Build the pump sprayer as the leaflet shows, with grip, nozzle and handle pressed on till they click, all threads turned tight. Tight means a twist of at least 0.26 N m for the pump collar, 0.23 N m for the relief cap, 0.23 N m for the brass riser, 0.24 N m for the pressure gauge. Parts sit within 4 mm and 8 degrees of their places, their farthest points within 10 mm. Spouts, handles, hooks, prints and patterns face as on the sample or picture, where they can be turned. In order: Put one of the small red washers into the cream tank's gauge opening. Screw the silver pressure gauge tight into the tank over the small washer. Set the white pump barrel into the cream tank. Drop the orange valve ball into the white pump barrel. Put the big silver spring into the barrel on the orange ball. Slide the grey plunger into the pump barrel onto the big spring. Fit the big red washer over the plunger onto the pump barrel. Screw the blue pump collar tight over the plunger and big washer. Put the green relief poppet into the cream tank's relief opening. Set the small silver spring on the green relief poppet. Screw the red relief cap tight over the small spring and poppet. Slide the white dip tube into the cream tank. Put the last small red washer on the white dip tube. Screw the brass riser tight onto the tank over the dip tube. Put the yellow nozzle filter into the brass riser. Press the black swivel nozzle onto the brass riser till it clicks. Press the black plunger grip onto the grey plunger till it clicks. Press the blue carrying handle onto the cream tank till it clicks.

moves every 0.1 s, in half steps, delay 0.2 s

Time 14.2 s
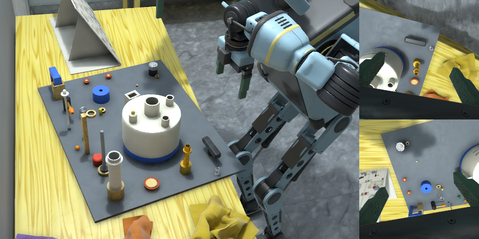C542 R488691596499600500545500411110e505659668 L548701514499600500545500411110e604662463

hold
R502492501e485520495 L500492500e489514496
R502474501499500502500e466542484 L502476501499500502500e474530491
R500460500e466534477 L501462503e467530492
R500456500e486498485 L500456500e468518499
R500466500e500476494 L500464500e473516505
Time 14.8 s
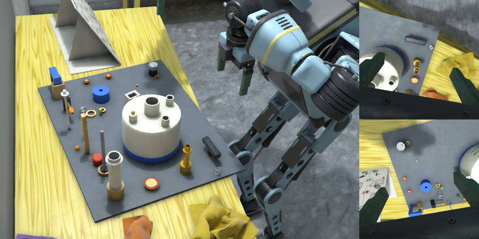C542 R488687596498600499545500411110e502664667 L548697514498600500545500411110e601665462

R498484499e501482496 L500484500e473526505
R498500499501500498500 L498500499501500498500e480530503
R498506499 Le489518502
hold
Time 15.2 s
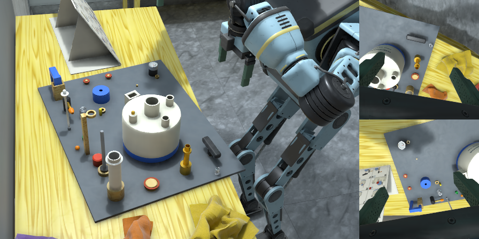C542 R488681596499600499545500411110e500662665 L548691514498600500546501411110e595670462

hold
hold
L500500500 B501501501
B505505506
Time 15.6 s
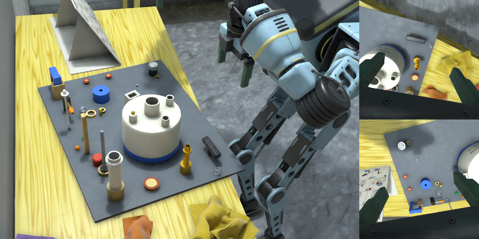C542 R488682596499600499545500411110e500662664 L548691514499600500546501411110e594672462

B510512513
B516519520
R499500491 B521524525
B524529530
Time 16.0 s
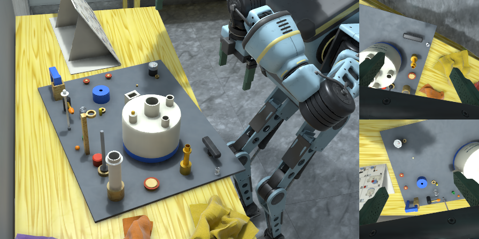C542 R487681589499600499547499412110e498662659 L549691509499600500548500412110e595672459

B527532534
B529534536
B529535537
B529535537
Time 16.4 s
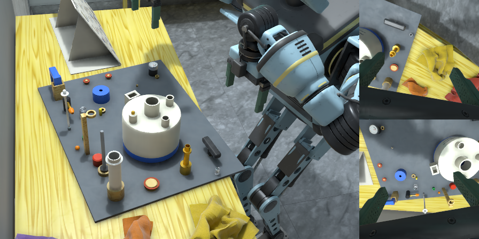C542 R485682559499600499556500417110e490662632 L554691485499600500556501417110e604672442

B527532534
B524529530
B521525526
B517520521
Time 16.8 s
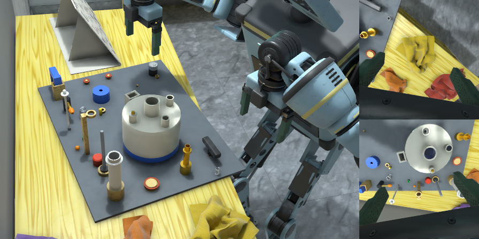C542 R486682525500600500564500423110e482662598 L563692459499600500565501424110e618672422

B512513515
R499500504500500500500 B506507508
hold
hold
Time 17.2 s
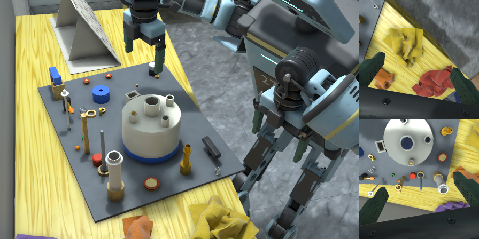C542 R488682507499600500569500427110e480662578 L568692446499600500569501428110e627672410

hold
hold
hold
hold
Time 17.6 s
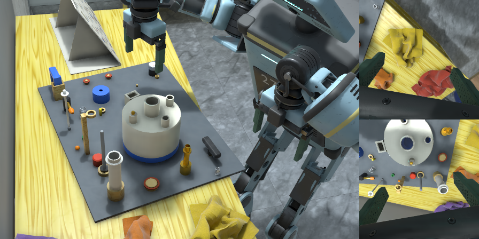C542 R488681508500600500569500427110e480662577 L569691447499600500569501428110e627672410

hold
E498500
E481500
E451500
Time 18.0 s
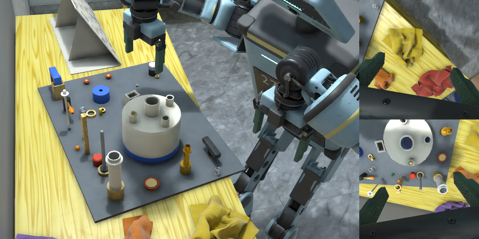C542 R488682508500600500569500427110e480662577 L569691446499600500569501428110e627672410

E420500
E402500
E404500
E428500
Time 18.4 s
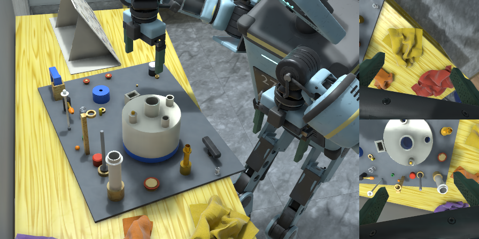C542 R488682507500600500569500427110e480662576 L569691446499600500569501428110e627672410

hold
hold
hold
hold
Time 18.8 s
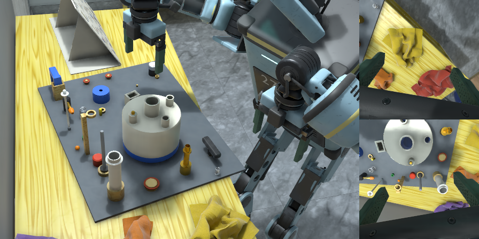C542 R488682507500600500569500427110e480662576 L569691446499600500569501428110e627672410

hold
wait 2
R494506518500508500500e500498520
R486514537500518500500e503490551
R476530558500528500500e506490577
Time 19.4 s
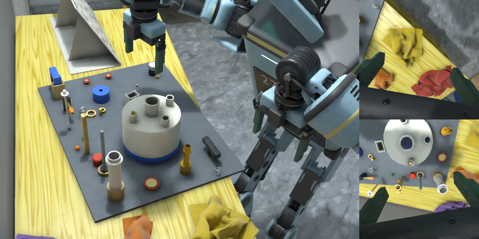C542 R488682508499600500568500427110e480662576 L569692446499600500569501428110e627672410

R472544574500534500460e509500593
R470554581500536498460e507522593
R470556581500538498460e507538589
R470560579500538500460e510546583
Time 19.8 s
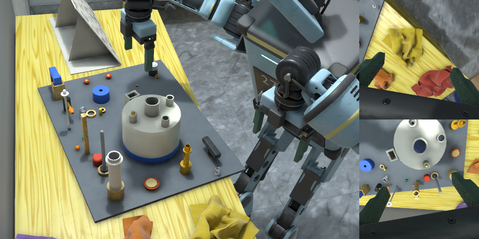C542 R482689521499600500550500414097e481661592 L569692446499600500569501428110e627672410

R470560579500538500467e516548582
R470558579500538500500e522546581
R470558579500536500500
R470558577502536500500
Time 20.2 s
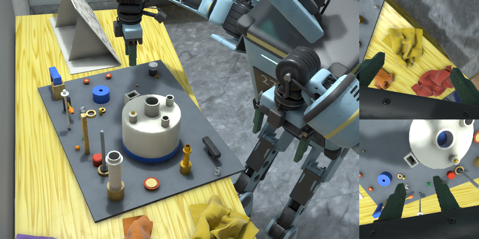C542 R475703539500600499523500403042e483670611 L568692446499600500569501428110e627672410

R470562579502538500500
R472560580500538500500
R472560580500536500500
R470560577500536500500
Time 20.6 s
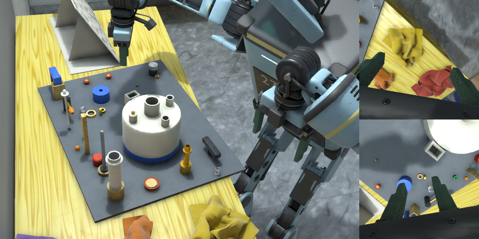C542 R469716557500600500494500400042e490681626 L568691446499600500569501428110e627672410

R470562577500538500500
R470562575502536500500
R470562575502536500500
R470564575500536500500
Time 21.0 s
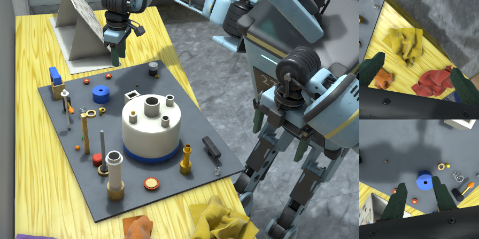C542 R462729574500600499467499406042e499689639 L569691446499600500569501428110e627672410

R472566576500534500500e537522528
R472568574500534500500e534520524
R473568570500534502500e528514519
R475570566502532502500e523510514
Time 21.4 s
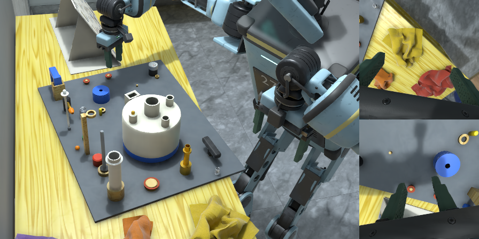C542 R455744591501600500442500418042e508693646 L569692446499600500569501428110e627672410

R480572558502526500500
R486560539500518500500
R492544519500510500500
R497524506
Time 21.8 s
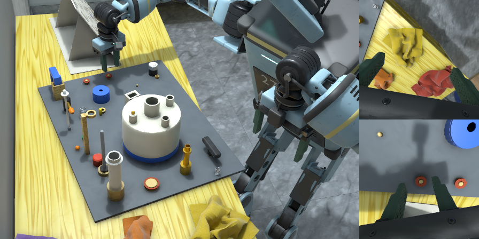C542 R450759604500600500426500433042e513696649 L568692446499600500569501428110e627672410

hold
hold
hold
R492512503500500502500
R485524505
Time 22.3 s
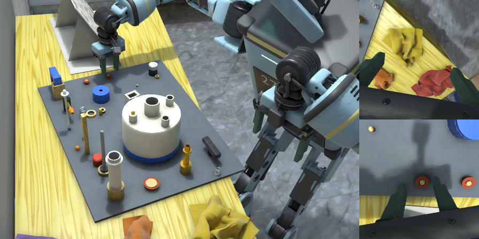C542 R450764606500600500424500435042e512695649 L569691446499600500569501428110e627672410

R490528503
R498524500498498500500
hold
R500502500
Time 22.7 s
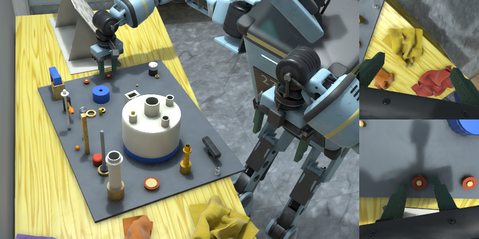C542 R447768606499600500424500435042e511695648 L568691446499600500569501428110e627672410

hold
R500500500500500500477
hold
R500500500
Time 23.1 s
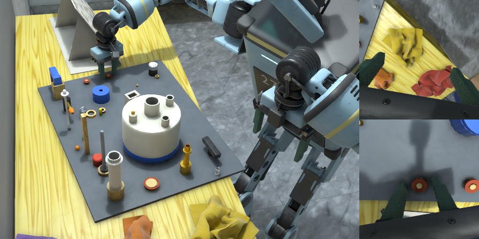C542 R448770606500600499425499434042e511695648 L569691446499600500569501428110e627672410

hold
hold
R500500500500500500494
hold
hold
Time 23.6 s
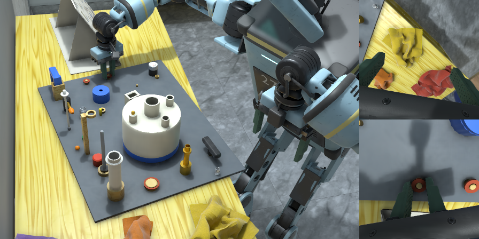C542 R448770606500600499425499434023e511695648 L569691446499600500569501428110e627672410

R500486500
R500470496
R509452473e502506500
R517442447
R524442426
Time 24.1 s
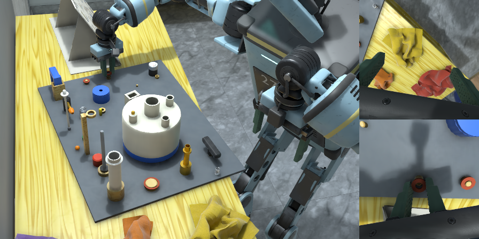C542 R448765605500600499424499434023e511695648 L568691446499600500569501428110e627672410

R527446412
R530448407
R529450408
R530452407
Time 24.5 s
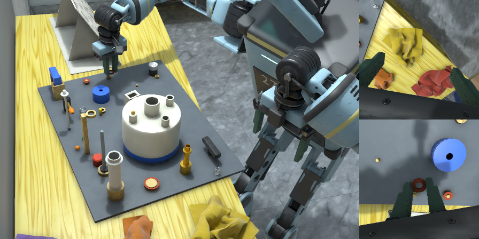C542 R453752588499600499425499434023e508694646 L569691446499600500569501428110e627672410

R532452405
R532454405
R530456405
R530456403e448466434
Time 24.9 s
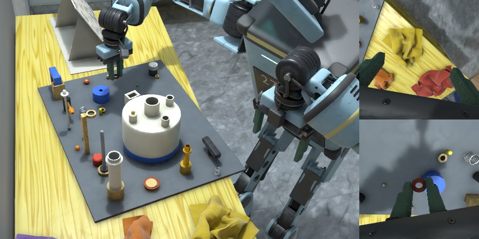C542 R460742567499600499425499434023e499689638 L568691446499600500569501428110e627672410

R532458403e451460429
R530458405500500500500e458460423
R530460405e464460418
R530462403
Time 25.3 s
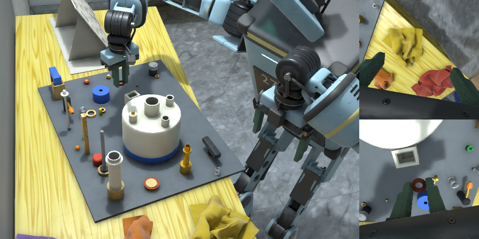C542 R468732546499600499425499434023e488682624 L568691446499600500569501428110e628672410

R532468403
R532476401500498500500
R530486405
R521508432e491486433
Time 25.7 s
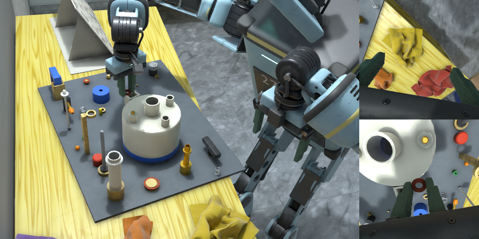C542 R475724524499600500425499434023e480674605 L569691446499600500569501428110e627672410

R512524463e495498465
R503520488e499500490
Re500498498
R500498500
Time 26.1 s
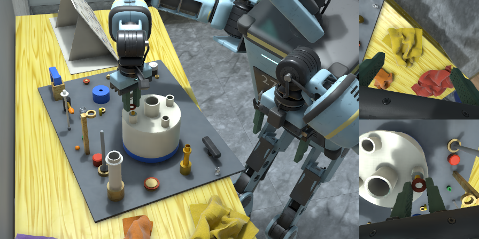C542 R479727511500600500425500434023e478671590 L569692446499600500569501428110e627672410

hold
hold
hold
R500500500504500504500
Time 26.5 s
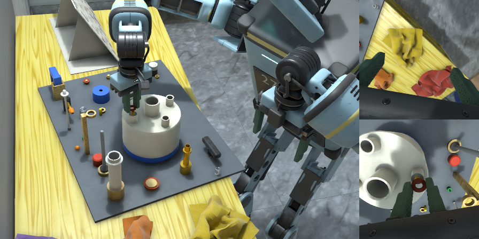C542 R479727511500600500425499434023e478670589 L569692446499600500569501428110e627672410

R502502500511500511500
R504504498518500516500
R504506498520500516500
R502504498518500516500
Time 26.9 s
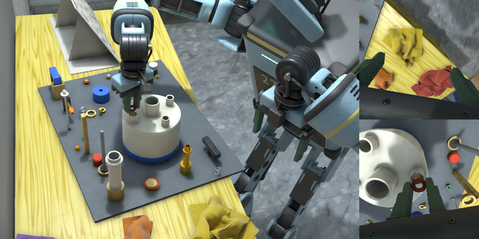C542 R479727511494600505425499434023e478669587 L568691446499600500569501428110e627672410

R502504500513500511500
R500506502
R500506502498500498500
R498502504493500493500
